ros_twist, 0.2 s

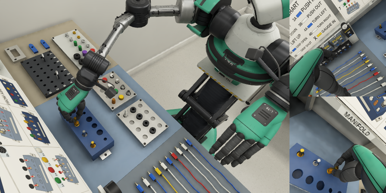R 702 -206 96, 3 1 -100, 100 0 3, 0, tips 15 38 125, 16 58 126, 7 44 66, -10 41 58, -22 41 53. L 475 181 296, 0 0 -100, -100 0 0, 96, tips 15 12 123, 21 -106 124, 4 -106 125, -13 -107 122, -28 -104 102. Base. Camera 815 157 727, -47 -37 -80, -74 66 13

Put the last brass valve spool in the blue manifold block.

right_twist: {linear: {x: 0.001, y: 0.001, z: -0.025}, angular: {x: 0.00, y: 0.00, z: 0.00}}
right_gripper: {position: 0.000}
right_thumb: {thumb_x: 0.000, thumb_y: 0.000, thumb_z: 0.000}
right_index: {index_x: 0.000, index_y: 0.000, index_z: 0.000}
right_middle: {middle_x: 0.000, middle_y: 0.000, middle_z: 0.000}
right_ring: {ring_x: 0.000, ring_y: 0.000, ring_z: 0.000}
right_little: {little_x: 0.000, little_y: 0.000, little_z: 0.000}
left_twist: {linear: {x: 0.000, y: 0.000, z: 0.000}, angular: {x: 0.00, y: 0.00, z: 0.00}}
left_gripper: {position: 0.096}
left_thumb: {thumb_x: 0.000, thumb_y: 0.000, thumb_z: 0.000}
left_index: {index_x: 0.000, index_y: 0.000, index_z: 0.000}
left_middle: {middle_x: 0.000, middle_y: 0.000, middle_z: 0.000}
left_ring: {ring_x: 0.000, ring_y: 0.000, ring_z: 0.000}
left_little: {little_x: 0.000, little_y: 0.000, little_z: 0.000}
cmd_vel: {linear: {x: 0.000, y: 0.000}, angular: {z: 0.00}}
